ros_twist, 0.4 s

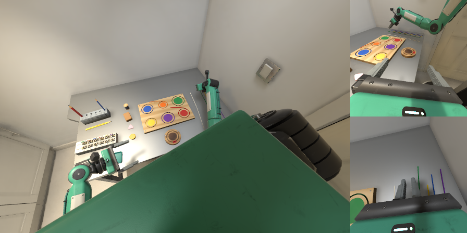R 639 -589 867, 69 -16 -71, -22 -98 0, 15. L 380 62 943, 5 -95 -32, -99 -1 -12, 110. Base. Camera 114 -38 1544, 47 -29 -84, -52 -85 0

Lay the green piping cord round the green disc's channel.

right_twist: {linear: {x: 0.008, y: -0.067, z: -0.001}, angular: {x: -0.01, y: -0.01, z: -0.30}}
right_gripper: {position: 0.015}
left_twist: {linear: {x: 0.000, y: 0.001, z: 0.000}, angular: {x: 0.00, y: 0.00, z: 0.00}}
left_gripper: {position: 0.110}
cmd_vel: {linear: {x: 0.000, y: 0.000}, angular: {z: 0.000}}
